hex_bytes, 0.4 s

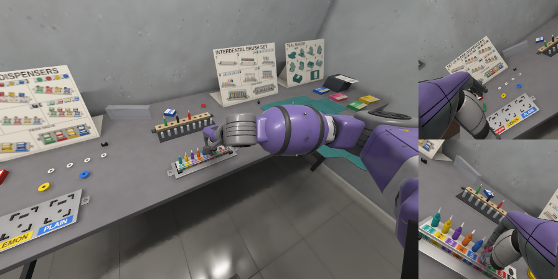R 2 391 343, -7 99 8, -42 -10 90, 0, tips 16 37 124, 16 59 125, 7 45 63, -11 43 56. L -439 119 6, 0 100 0, 43 0 -90, 96, tips 15 12 123, 21 -106 124, 4 -106 125, -13 -107 122. Base. Head -25 45. Camera 442, 0 70 71, 100 0 0

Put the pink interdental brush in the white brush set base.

8028027D9800800800FBD7E07348427E78B583E800800800800800800800800800800800800000800800800800800800800800800800800800800800800800800
